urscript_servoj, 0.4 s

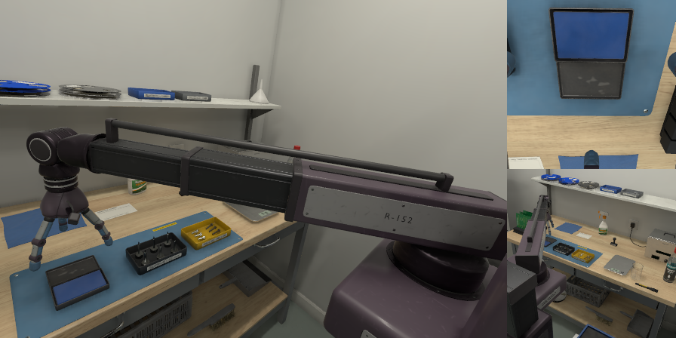R joints -37 181 171 0 -90 -23, 686 470 116, 0 -1 -100, 50 87 0, 142, tips 0 -82 147, 71 41 147, -71 41 147. Torso joints 782. Camera 46 555 549, 63 -70 -34, -70 -70 13
servoj([-0.6383, 0.181, 0.171, -0.0054, -1.5727, -0.4095])
rq_move(0)
set_thumb([0.000, -0.082, 0.147])
set_index([0.071, 0.041, 0.147])
set_middle([-0.071, 0.041, 0.147])
set_torso([0.782])

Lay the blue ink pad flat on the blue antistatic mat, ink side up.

halt
